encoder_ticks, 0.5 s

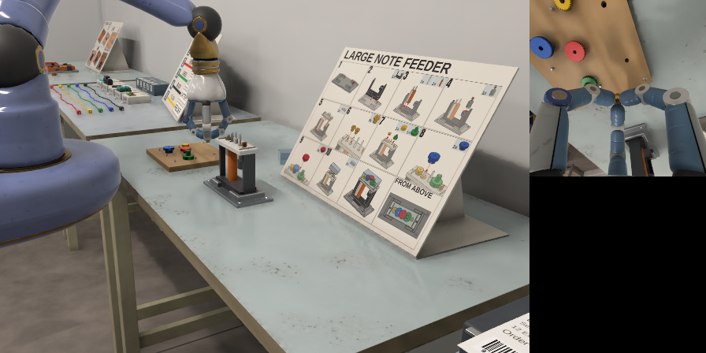R joints -69 58 -77 118 66 66 15, 450 95 57, 0 0 -100, 58 -82 0, 8, tips 0 -12 132, 10 5 132, -11 6 132. Torso joints 499. Base. Camera 10 -937 340, 47 82 -32, 87 -49 1
1259,2711,1171,3387,2798,2794,2222,8,0,-12,132,10,5,132,-11,6,132,499,0,0,2048

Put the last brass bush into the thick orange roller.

1319,2647,1041,3408,2697,2862,2246,0,0,-9,130,6,4,129,-6,3,129,499,0,0,2048
